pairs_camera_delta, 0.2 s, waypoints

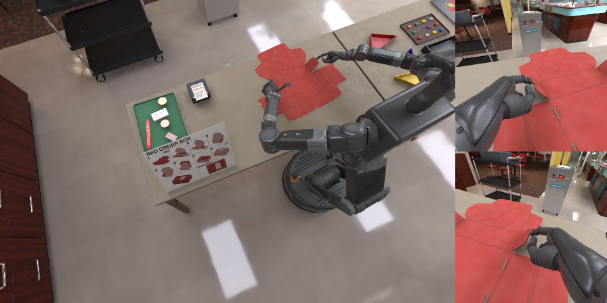R 620 -548 1519, -45 52 73, -46 -83 30, 0, tips 33 78 95, 31 112 120, 5 40 64, -10 37 58, -22 38 55. L 293 -375 1465, 48 3 88, 49 82 -30, 0, tips 32 -78 94, 32 -112 120, 6 -40 64, -10 -38 59, -22 -38 54. Base. Camera 1309, -3 -35 -94

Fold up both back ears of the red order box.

R: position x=-13 y=+9 z=-3 rotation rx=+2.9 ry=+0.6 rz=-6.7 thumb thumb_x=+0 thumb_y=+0 thumb_z=+0 index index_x=-1 index_y=-11 index_z=+4 middle middle_x=+0 middle_y=+0 middle_z=+0 ring ring_x=+0 ring_y=+0 ring_z=+0 little little_x=+1 little_y=-1 little_z=-1 | L: position x=+14 y=-5 z=+2 rotation rx=-0.3 ry=-1.9 rz=+7.1 thumb thumb_x=+0 thumb_y=+0 thumb_z=+0 index index_x=-1 index_y=+8 index_z=+3 middle middle_x=+0 middle_y=+0 middle_z=+0 ring ring_x=+0 ring_y=+0 ring_z=+0 little little_x=+0 little_y=+1 little_z=+1 | base forward=+0 left=+0 turn_left=+0.0
